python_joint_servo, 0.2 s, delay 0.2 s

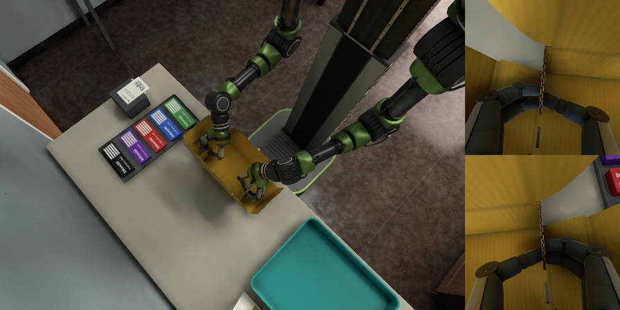R joints -1 -12 101 42 -64 70, 502 -153 830, 53 -4 -85, -3 -100 3, 0, tips 0 -5 126, 12 9 129, -12 8 131. L joints -17 -9 99 35 -55 84, 503 67 830, 53 4 -85, 2 -100 -3, 0, tips 0 5 126, 12 -9 129, -12 -8 131. Torso joints 695. Base. Camera 712 186 1943, -24 -23 -94, -72 69 2
right.servo_j([-0.022, -0.202, 1.764, 0.736, -1.113, 1.225])
right.gripper.move(0.000)
right.move_thumb(0.000, -0.005, 0.126)
right.move_index(0.012, 0.009, 0.129)
right.move_middle(-0.012, 0.008, 0.131)
left.servo_j([-0.290, -0.163, 1.728, 0.615, -0.955, 1.458])
left.gripper.move(0.000)
left.move_thumb(0.000, 0.005, 0.126)
left.move_index(0.012, -0.009, 0.129)
left.move_middle(-0.012, -0.008, 0.131)
torso.move(0.695)
base.move(0.000, 0.000, 0.000)

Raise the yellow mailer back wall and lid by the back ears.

right.servo_j([-0.022, -0.194, 1.727, 0.746, -1.110, 1.210])
right.move_thumb(0.000, 0.009, 0.117)
right.move_index(0.012, -0.008, 0.119)
right.move_middle(-0.012, -0.008, 0.118)
left.servo_j([-0.287, -0.155, 1.693, 0.631, -0.951, 1.439])
left.move_thumb(0.000, -0.009, 0.117)
left.move_index(0.012, 0.008, 0.120)
left.move_middle(-0.012, 0.009, 0.118)
